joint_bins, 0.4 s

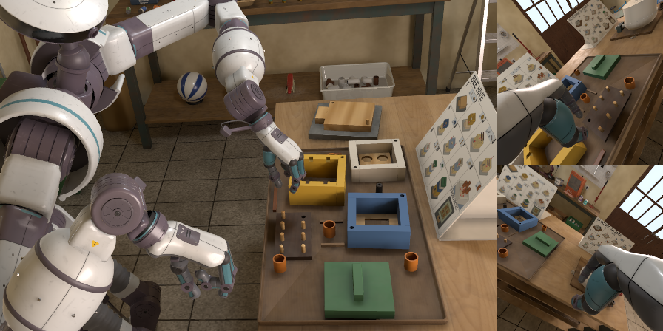R joints -4 56 61 141 72 -99 26, 392 -499 279, -1 0 -100, 99 -13 -1, 17, tips 21 32 154, 23 84 155, 9 55 93. L joints 118 43 -110 130 47 -56 67, 568 7 117, 1 1 -100, -82 58 0, 11, tips 21 -36 153, 23 -81 155, 9 -54 93. Torso joints 487. Base. Camera 516 -1236 1054, -3 82 -57, 99 -4 -10

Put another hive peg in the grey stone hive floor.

128 128 128 128 128 128 128 38 128 128 128 128 128 128 128 128 128 119 121 126 128 114 127 137 24 128 128 128 128 128 128 128 128 128 128 128 128 128
